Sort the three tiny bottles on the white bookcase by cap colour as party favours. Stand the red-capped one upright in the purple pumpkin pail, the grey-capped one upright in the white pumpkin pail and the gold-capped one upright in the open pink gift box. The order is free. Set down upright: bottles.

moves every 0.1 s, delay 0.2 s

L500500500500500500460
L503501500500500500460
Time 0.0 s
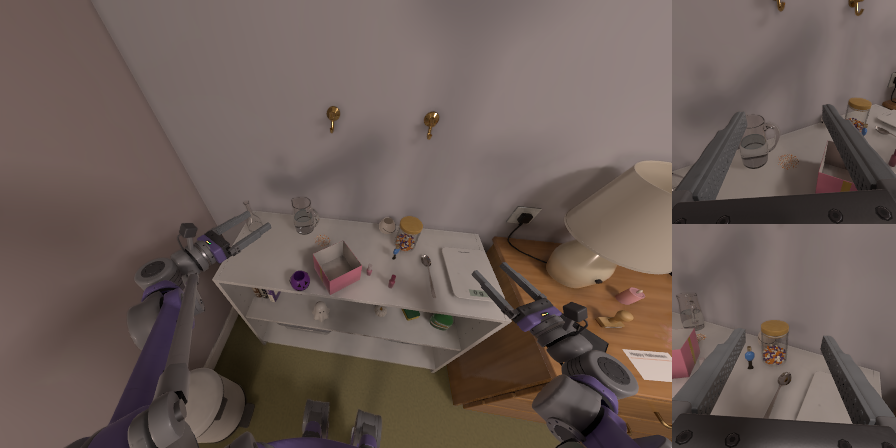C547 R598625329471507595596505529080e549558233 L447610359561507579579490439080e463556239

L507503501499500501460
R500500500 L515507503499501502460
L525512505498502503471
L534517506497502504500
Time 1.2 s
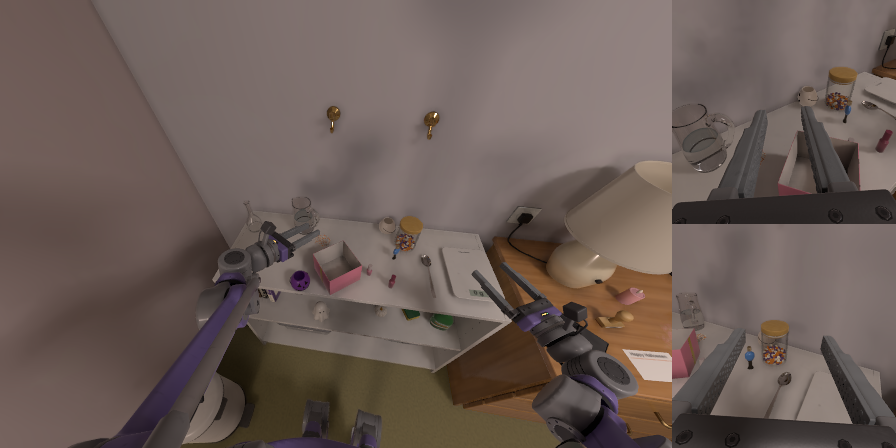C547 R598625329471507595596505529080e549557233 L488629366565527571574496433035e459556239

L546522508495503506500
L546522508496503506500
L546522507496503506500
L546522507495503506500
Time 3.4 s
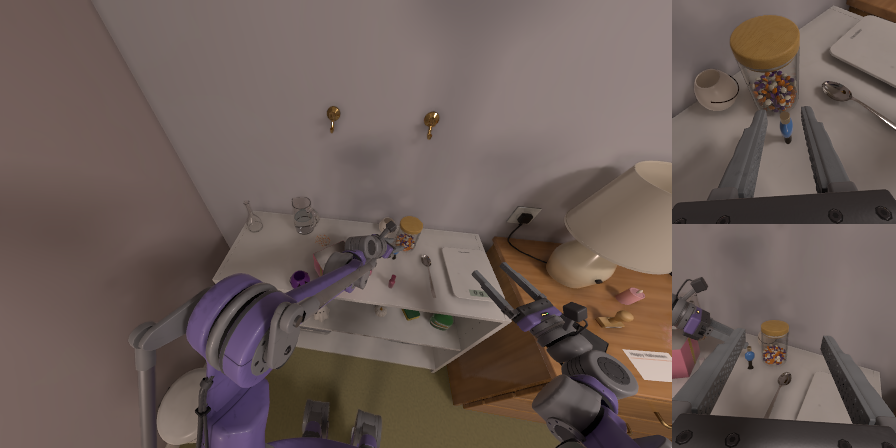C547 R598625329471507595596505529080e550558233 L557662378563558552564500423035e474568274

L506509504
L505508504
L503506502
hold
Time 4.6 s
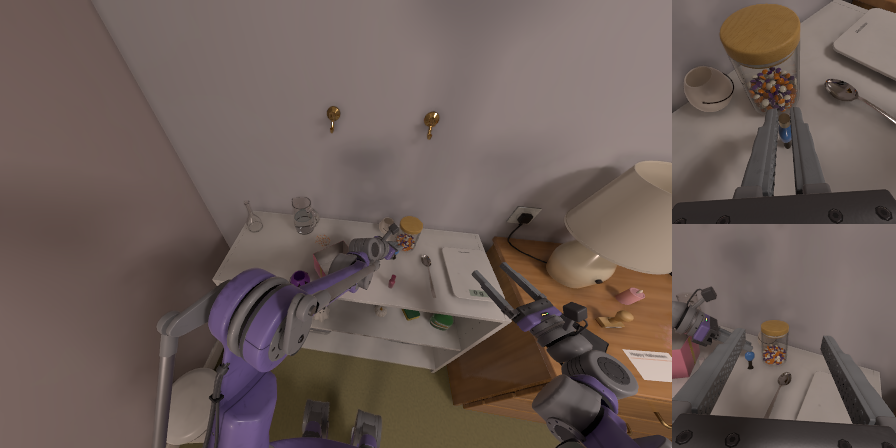C547 R598625329471507595596505529080e549558233 L559667380562559552564500423012e477572278

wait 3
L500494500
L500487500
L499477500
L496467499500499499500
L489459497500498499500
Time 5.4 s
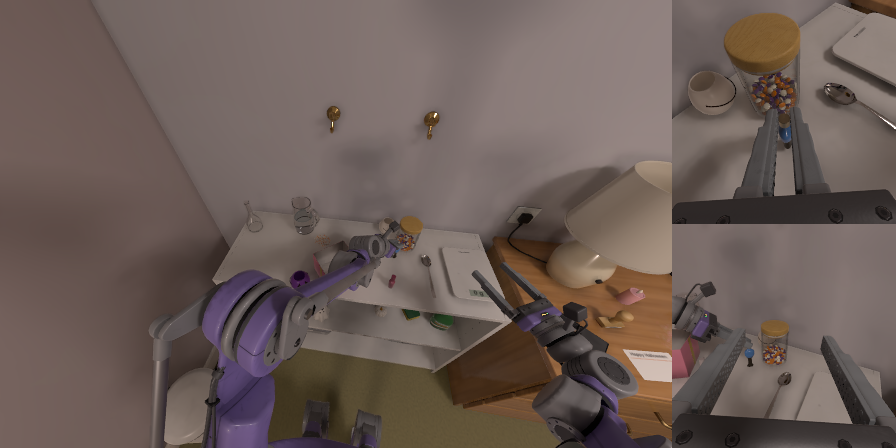C547 R598625329471507595596505529080e549558233 L559661380562559552564500423012e475570275

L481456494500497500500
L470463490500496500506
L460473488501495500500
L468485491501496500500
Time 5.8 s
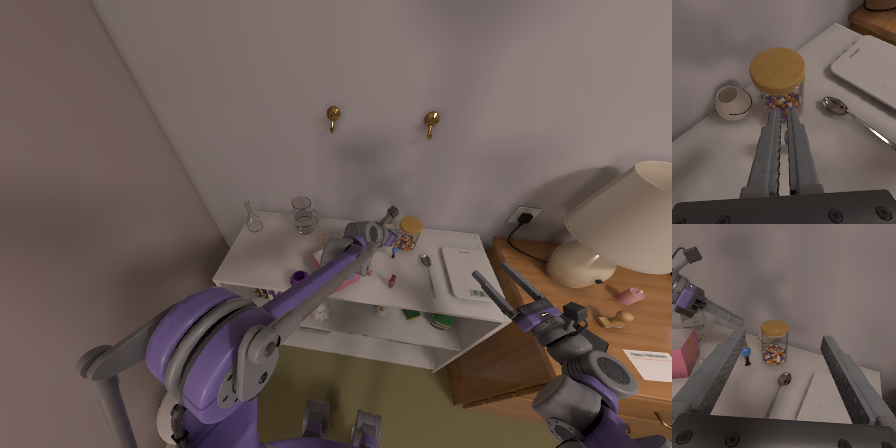C547 R598625329471507595596505529080e550558233 L553646378560559553566500425006e470564267

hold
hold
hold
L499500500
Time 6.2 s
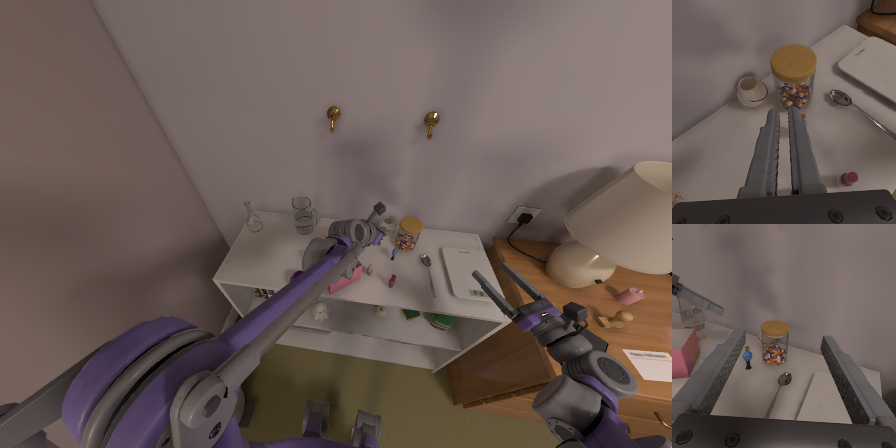C547 R598625329471507595596505529080e549558233 L543640375558559556570500428008e464560257

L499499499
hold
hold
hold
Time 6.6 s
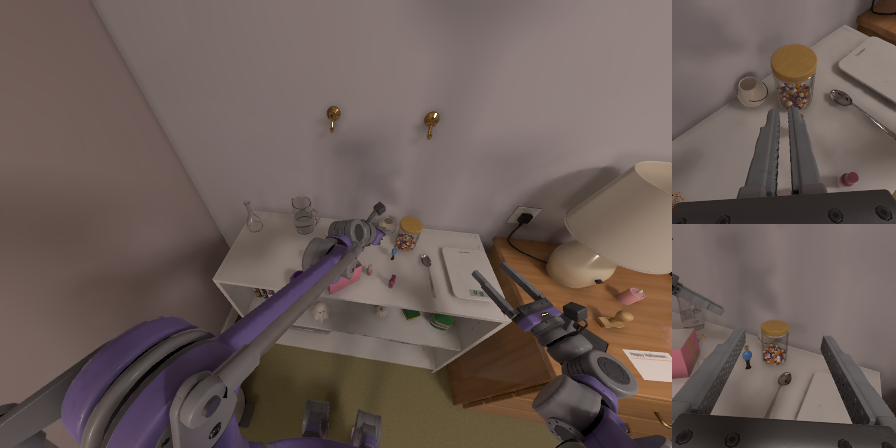C547 R599625329471507595596505529080e550558233 L543640375558559556570500428008e464560257

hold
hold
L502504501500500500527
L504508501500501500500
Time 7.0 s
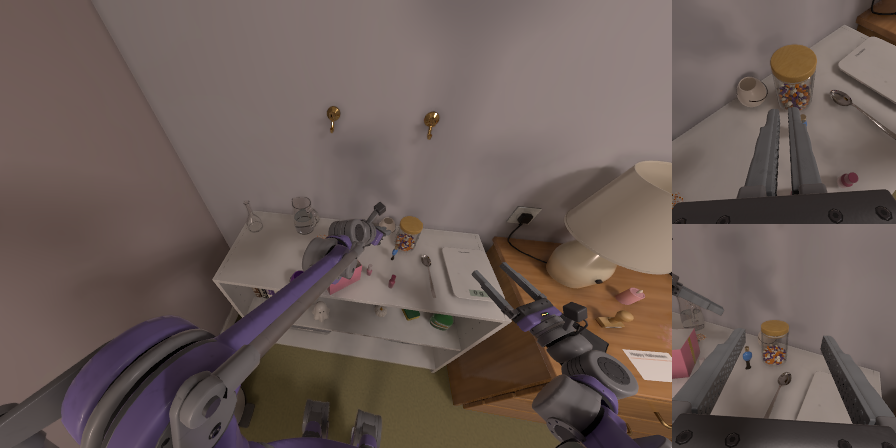C547 R598625329471507595596505529080e550558233 L543640375558559556570500428008e464560257

L508515502
L511521503500502500500
L515528503500503500500
L518532504500503500500
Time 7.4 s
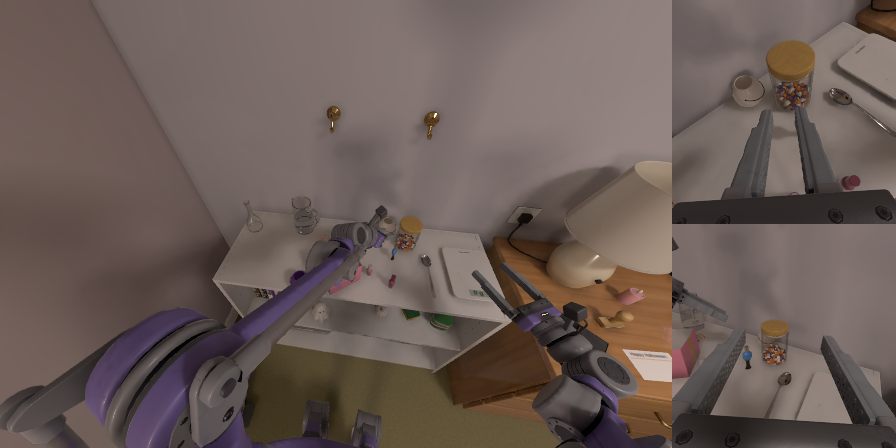C547 R598625329471507595596505529080e550558233 L546645375559559556569500427030e465561260

L517530504499503500500
L514525503
L509517501500501500500
L505510501500501500500
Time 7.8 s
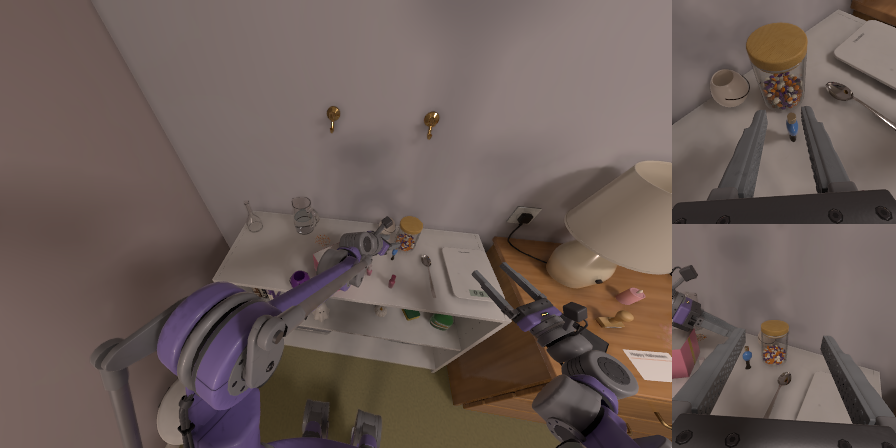C547 R598625329471507595596505529080e549558233 L552657377561559553565500424035e471565269

L502505501
hold
hold
hold
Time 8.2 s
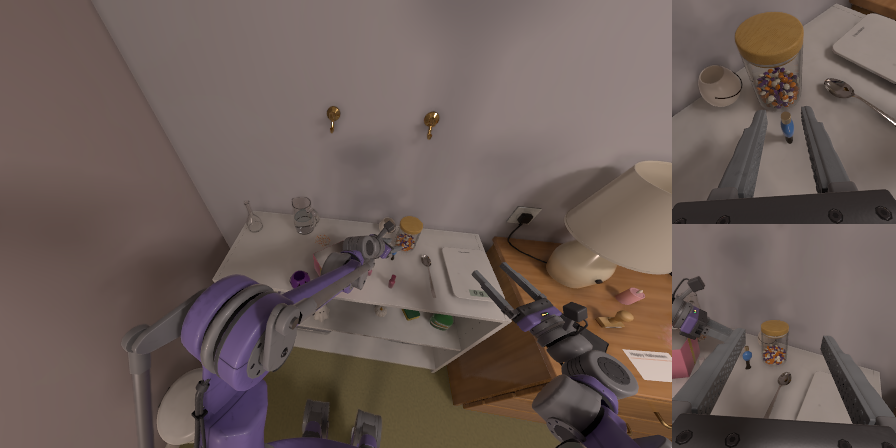C547 R598625329471507595596505529080e549558233 L555662377562559552565500424035e473568273

hold
hold
hold
hold
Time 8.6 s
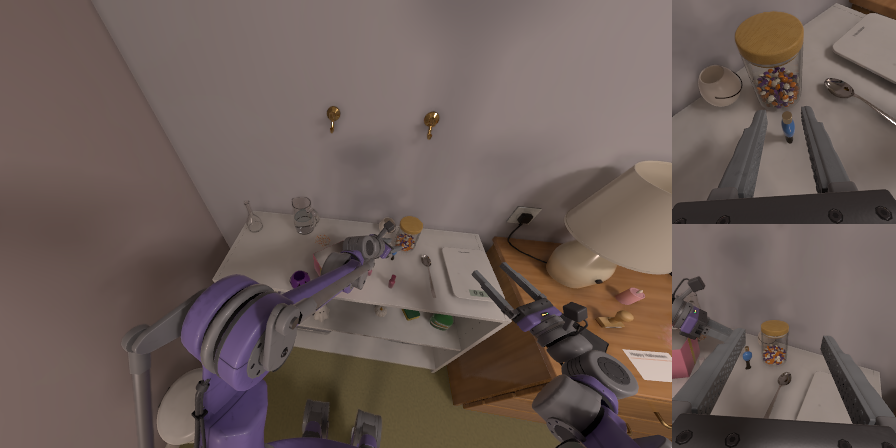C547 R598625329471507595596505529080e549558233 L555662377562559552565500424035e473568273

hold
hold
hold
L502503501
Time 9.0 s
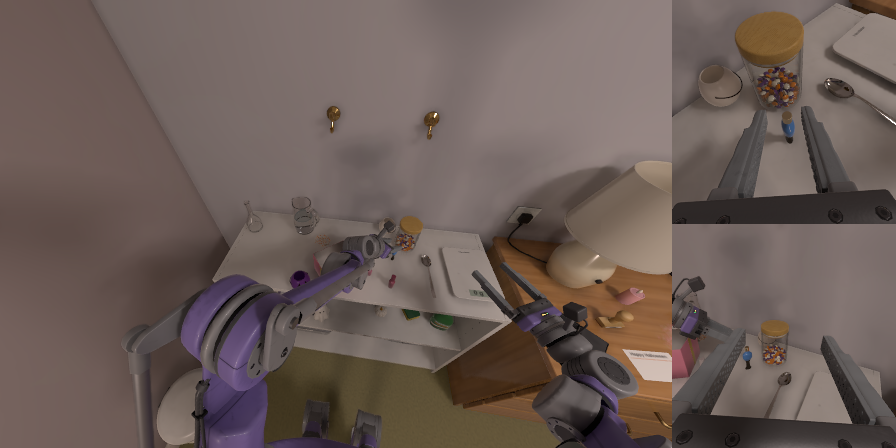C547 R598625329471507595596505529080e549558233 L555661377562559552565500424035e473568273

L504506502
L505508503
L506509504
L506509503
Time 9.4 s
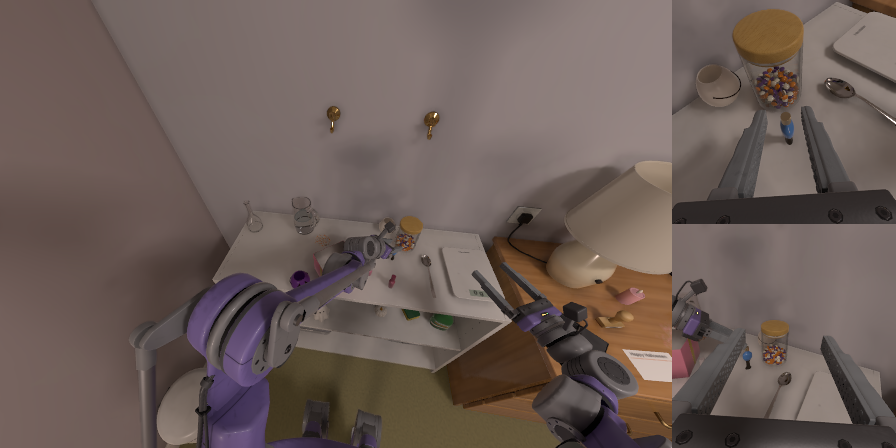C547 R598625329471507595596505529080e549558233 L556663378562559552565500424035e474569274

L505507503
L503504501
hold
L500500500
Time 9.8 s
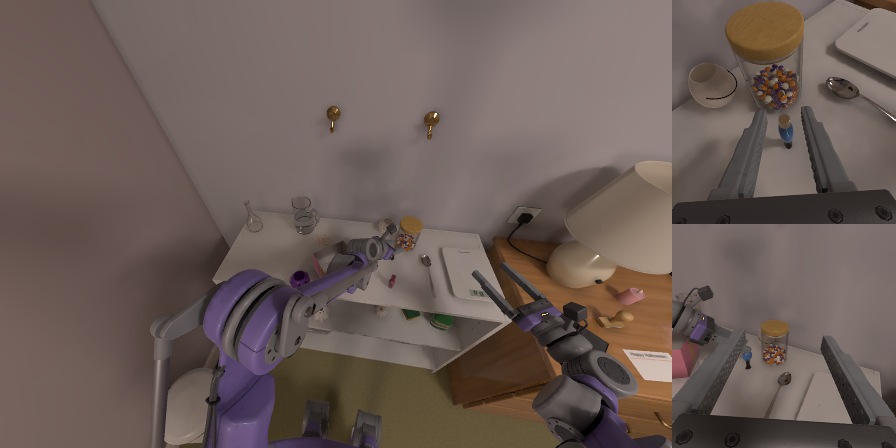C547 R598625329471507595596505529080e549558233 L558666379562559552565500424035e476571277

L500500500500500500474
hold
L500500500
hold
hold
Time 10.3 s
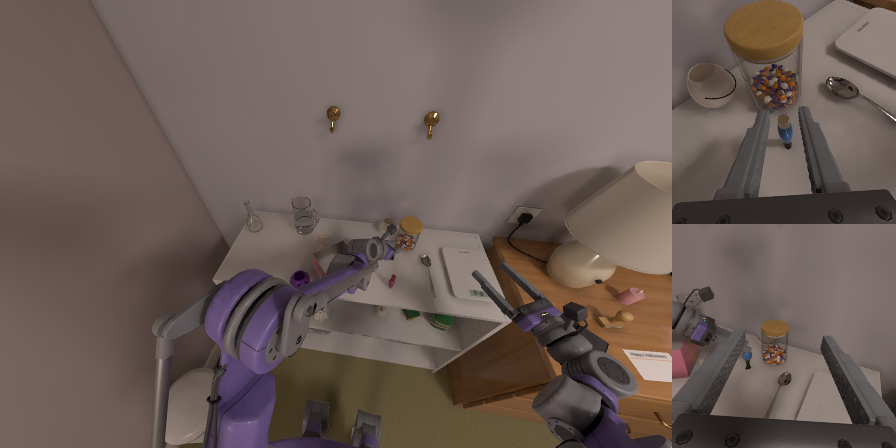C547 R598625329471507595596505529080e549558233 L558667379562559552565500424015e476571277

L500500500500500500496
hold
L500500500500500500496
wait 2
L500495500
L500488500
L499477500
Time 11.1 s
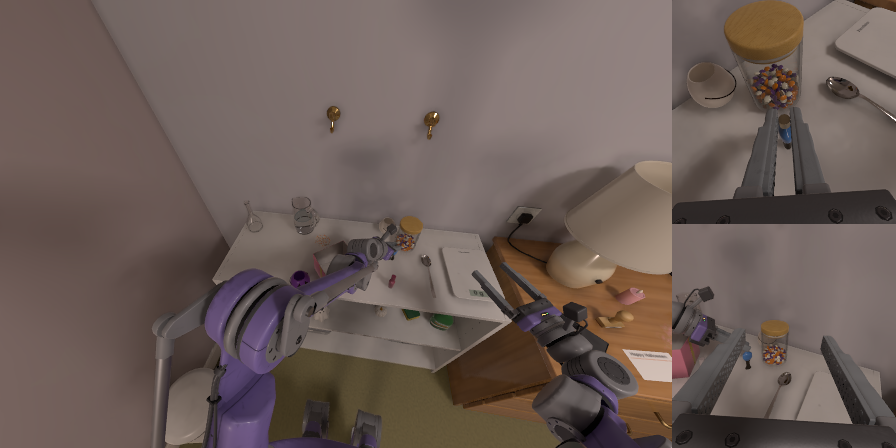C547 R598625329471507595596505529080e549558233 L558667379562559552565500424012e476571277

L497468499
L490460497501499500500
L482457494501497500500
L471462491500496499500
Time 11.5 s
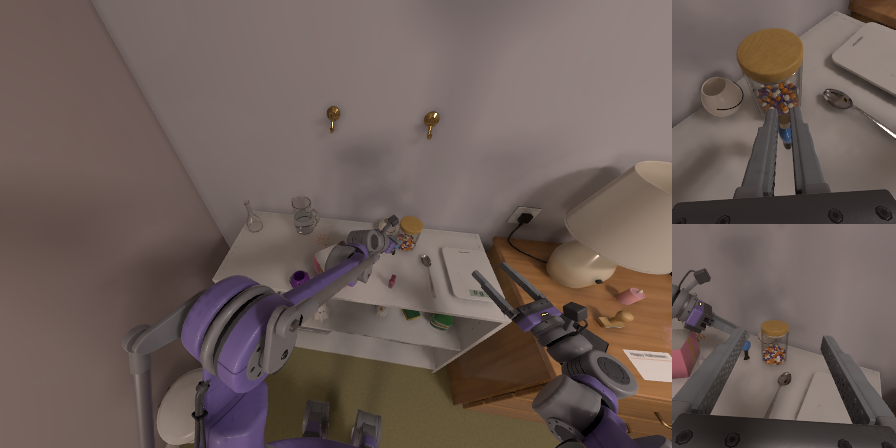C547 R598625329471507595596505529080e549558233 L557656379561559552565500424012e474568273

L461471488500495499500
L454482487500494500500
L452491486500493500500
L451498485500493500500
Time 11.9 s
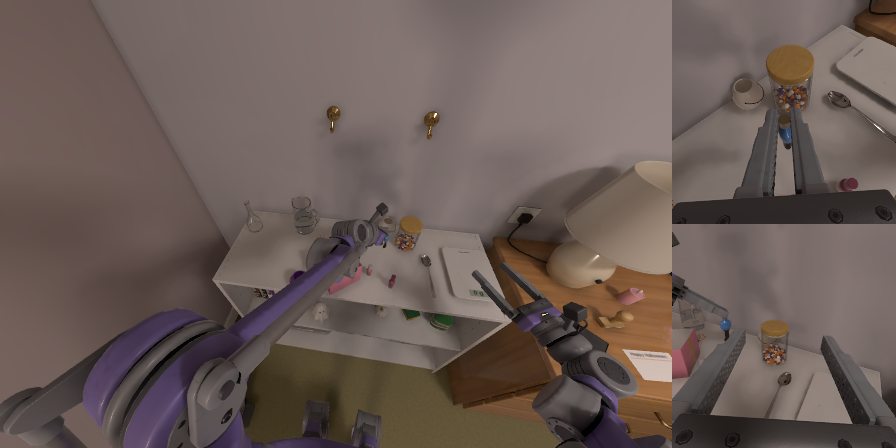C547 R598625329471507595596505529080e550558233 L540640374557559557570500429012e463559256

L450500485500493500500
L450500485500493500500
L451500485500493500500
L457501487500494501500
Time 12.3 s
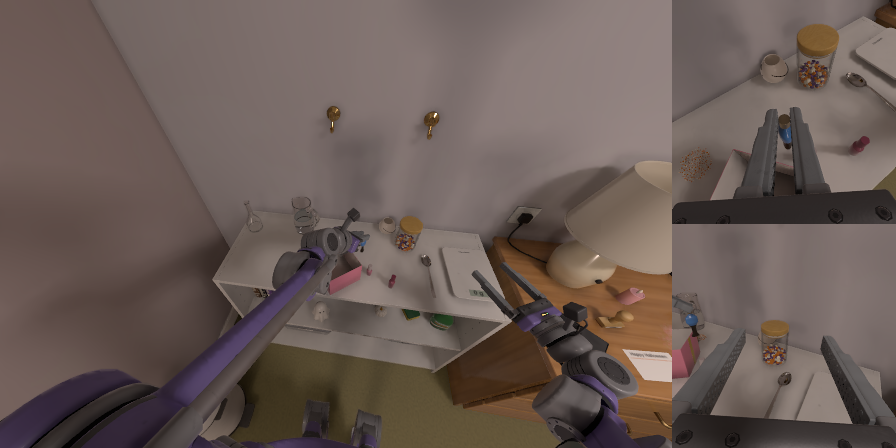C547 R598625329471507595596505529080e550558233 L522639368552559562577499436012e458557246

L465501489500495501500
L476500493500496500500
L486500496
L493500498
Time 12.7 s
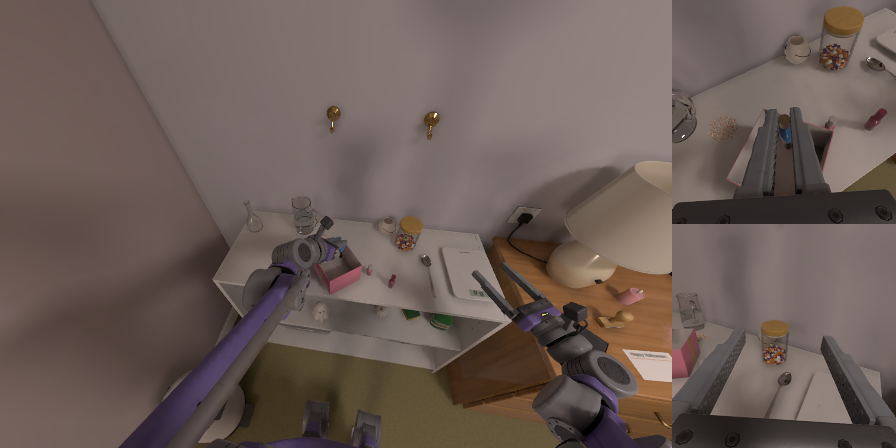C547 R598625329471507595596505529080e550558233 L504640363547559566582500442012e455556234

hold
hold
hold
L500504500
L500510500
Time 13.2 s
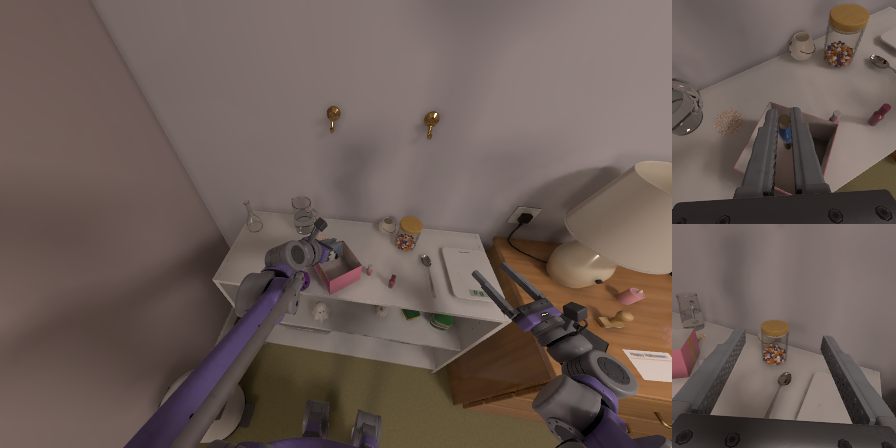C547 R598625329471507595596505529080e549558233 L502639362546559566582500443012e455556231

L500520501
L501528501
L501533501
L500535500
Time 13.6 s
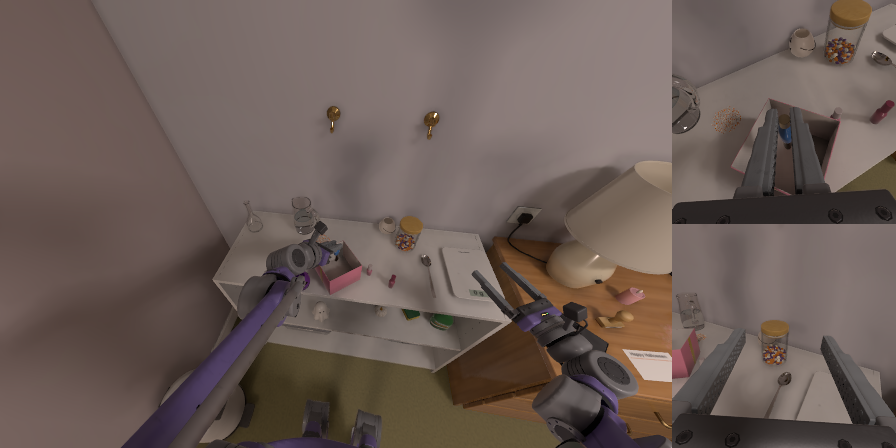C547 R598625329471507595596505529080e549558233 L502646363546558567582500443012e456556238

L500532500
L500527500
L500519500
L500512500
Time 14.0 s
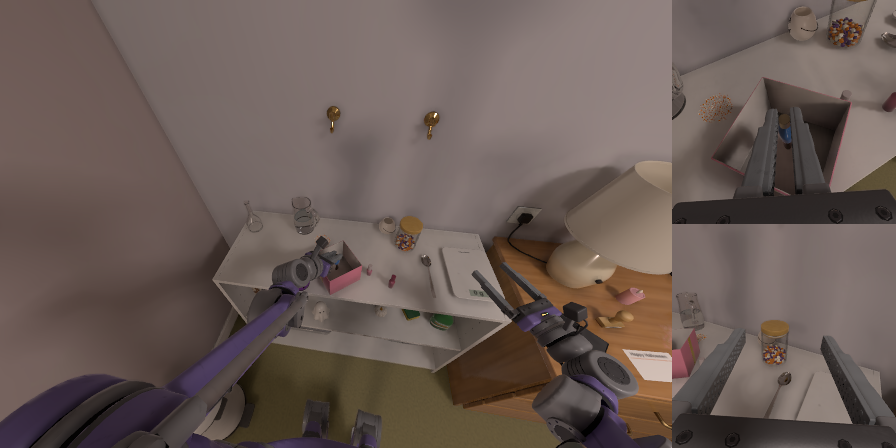C547 R598625329471507595596505529080e549558233 L502658363546558567582500443012e458557247

L500508500
L500507500
hold
hold
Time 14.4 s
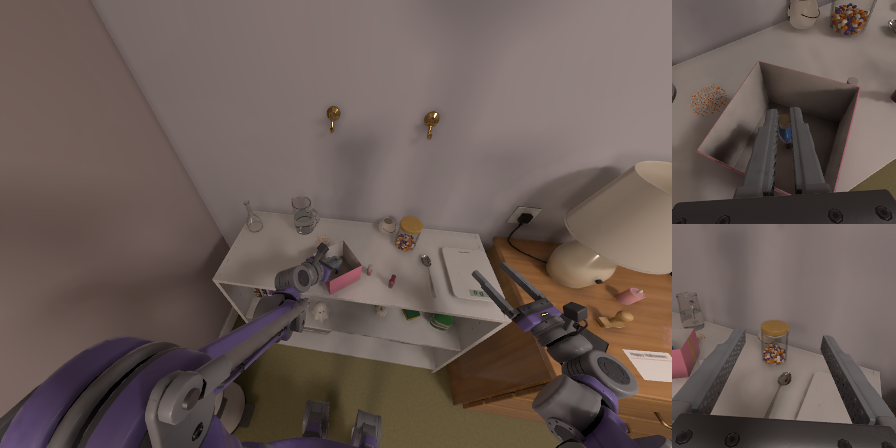C547 R598625329471507595596505529080e549558233 L502665363546559566582500443012e460559255

hold
L500500500500500500518
hold
hold
